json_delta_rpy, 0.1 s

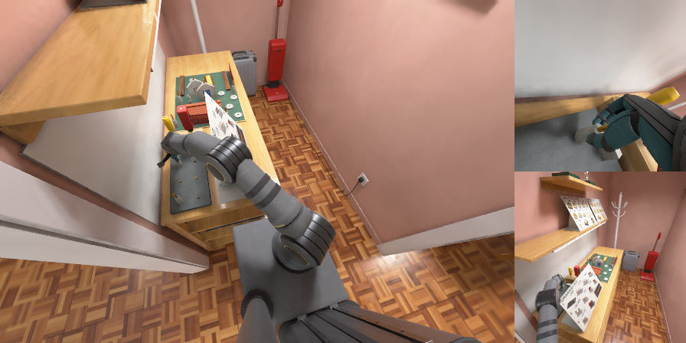R 560 385 75, 3 0 -100, 86 50 2, 14, tips 13 26 105, 18 52 105, 4 53 105. Base. Head -15 58. Camera 7 142 715, 51 -14 -85, -26 -97 0

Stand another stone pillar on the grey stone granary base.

{"arm": {"position": {"x": 0.3, "y": 0.1, "z": -2.0}, "grip": 0.01}}
